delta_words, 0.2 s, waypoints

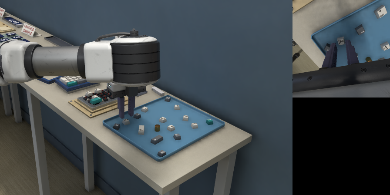R -44 551 982, 0 100 0, 87 0 49, 21. Base. Camera 593, 1 45 89, 100 -3 0

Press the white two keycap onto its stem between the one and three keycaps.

R down 3 tipaway 0 B500500500
